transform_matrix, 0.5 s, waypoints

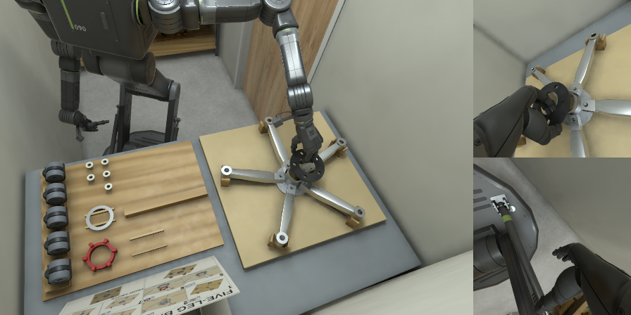R -42 -210 488, -65 53 -54, 3 -69 -72, 96, tips 15 -12 123, 21 106 124, 4 106 125, -12 107 122, -28 104 102. L 205 726 946, -8 -5 -100, -63 -77 9, 25, tips 16 -25 124, 23 -65 126, 5 -65 125, -10 -43 56, -22 -42 51. Base. Camera 812 534 1776, -55 -1 -84, -19 98 11
right matrix: 0.758 0.034 -0.651 -0.042 0.489 -0.690 0.534 -0.210 -0.431 -0.723 -0.540 0.488; gripper: 0.096; thumb: 0.015 -0.012 0.123; index: 0.021 0.106 0.124; middle: 0.004 0.106 0.125; ring: -0.012 0.107 0.122; little: -0.028 0.104 0.102
left matrix: 0.770 -0.633 -0.079 0.205 -0.637 -0.769 -0.052 0.726 -0.027 0.090 -0.996 0.946; gripper: 0.025; thumb: 0.016 -0.025 0.124; index: 0.023 -0.065 0.126; middle: 0.005 -0.065 0.125; ring: -0.010 -0.043 0.056; little: -0.022 -0.042 0.051
base: 0.000 0.000 0.000

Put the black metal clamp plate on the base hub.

right matrix: 0.758 0.033 -0.652 -0.042 0.490 -0.689 0.534 -0.211 -0.431 -0.724 -0.538 0.488; ring: -0.013 0.107 0.122
left matrix: 0.776 -0.622 -0.107 0.230 -0.629 -0.776 -0.052 0.702 -0.051 0.108 -0.993 0.930; gripper: 0.011; thumb: 0.019 -0.060 0.110; index: 0.020 -0.043 0.118; middle: 0.005 -0.047 0.115; little: -0.021 -0.042 0.052
